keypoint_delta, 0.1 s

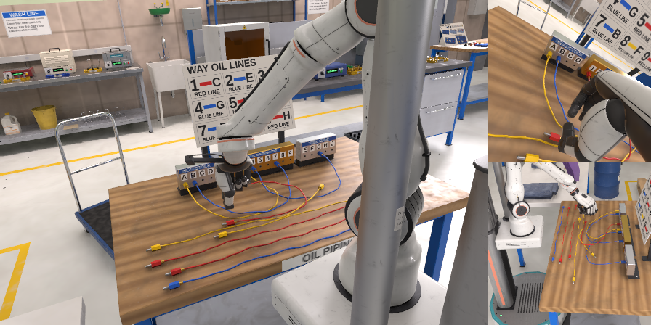R -83 524 883, -3 100 1, -13 -1 99, 2, tips 24 50 155, 25 84 157, 9 61 105, -14 57 93, -30 55 84. Base. Camera 590, -3 41 91, 100 6 0

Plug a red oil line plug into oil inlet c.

R498505483497499502494499492t500499500i500499500m500501500r500500500l500500499 B500500500
